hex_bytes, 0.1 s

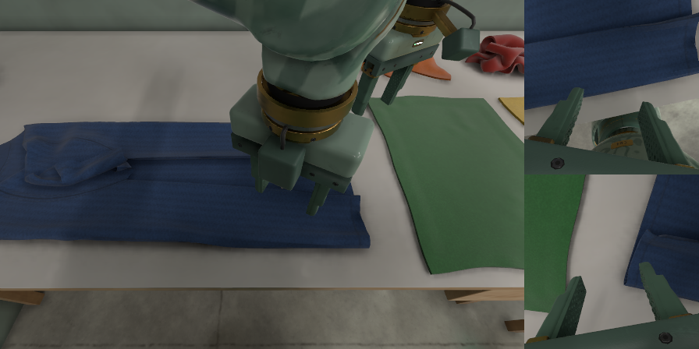R 192 260 340, 0 100 -1, -89 0 -46, 57. L 31 247 151, 0 100 0, 88 1 -47, 57. Base. Head 0 54. Camera 1165, 0 81 58, 100 0 0

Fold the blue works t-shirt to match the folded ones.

7BB8388457FD8038D57BE8518CC8588088057177A4800800800800800
